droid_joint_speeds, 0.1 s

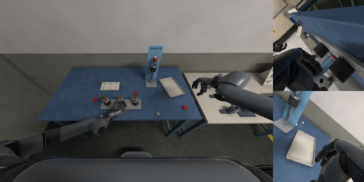R joints -19 94 -2 124 55 -41 47, 501 -400 223, 0 1 -100, 100 0 0, 43, tips 16 17 123, 26 77 124, 6 76 124, -13 40 67. L joints 12 60 -64 97 -113 -34 64, 485 132 90, 100 1 1, -1 98 18, 36, tips 17 -21 123, 26 -73 125, 6 -73 124, -13 -40 66. Torso joints 799. Base. Head 0 52. Camera 125 0 697, 62 0 -79, 0 -100 0

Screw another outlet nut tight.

[-0.04, 0.00, 0.04, 0.00, 0.00, 0.01, 0.00, 0.55, 0.000, 0.000, 0.000, 0.000, 0.000, 0.000, 0.000, 0.000, 0.000, 0.000, 0.000, 0.000, 0.16, -0.43, -0.25, -0.79, -0.41, -1.43, 1.93, 0.63, 0.000, 0.000, 0.000, 0.000, 0.000, 0.000, 0.000, 0.000, 0.000, 0.000, 0.000, 0.000, 0.000, 0.000, 0.000, 0.00, 0.00, 0.00]
